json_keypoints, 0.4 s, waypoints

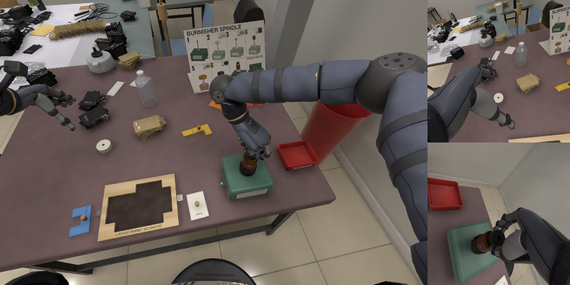R 477 -109 202, -1 0 -100, -53 -85 0, 29, tips 14 24 124, 24 67 125, 6 69 125, -10 43 56, -22 42 51. L 521 420 308, 18 -38 -91, -90 -43 0, 96, tips 15 12 123, 21 -106 124, 4 -106 125, -13 -107 122, -28 -104 102. Base. Head 2 53. Camera 125 2 713, 60 2 -80, 3 -100 0
{"right": {"points": [478.0, -108.8, 321.7, 490.2, -88.3, 201.6, 464.2, -129.6, 201.9], "thumb": [14.4, 24.4, 123.9], "index": [24.1, 67.2, 125.1], "middle": [6.3, 69.1, 125.2], "ring": [-10.0, 43.1, 55.6], "little": [-21.8, 42.2, 50.7]}, "left": {"points": [499.2, 466.5, 416.6, 468.5, 395.4, 308.2, 573.1, 445.4, 307.7], "thumb": [15.1, 12.0, 123.1], "index": [21.1, -105.7, 124.2], "middle": [4.0, -106.2, 125.3], "ring": [-12.5, -106.9, 121.5], "little": [-28.1, -104.4, 102.2]}, "base": [0.0, 0.0, 0.000], "head": [0.027, 0.931]}

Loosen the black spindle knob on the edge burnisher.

{"right": {"points": [475.9, -108.4, 322.8, 490.8, -87.5, 202.8, 461.1, -129.6, 202.9], "thumb": [14.4, 22.2, 124.1], "index": [24.3, 69.3, 125.2], "middle": [6.4, 70.7, 125.4], "ring": [-10.2, 43.4, 55.4], "little": [-21.1, 41.3, 51.4]}, "left": {"points": [498.4, 466.5, 416.9, 467.8, 395.4, 308.4, 572.4, 445.4, 308.1]}, "base": [-0.1, 0.0, 0.000], "head": [0.026, 0.929]}
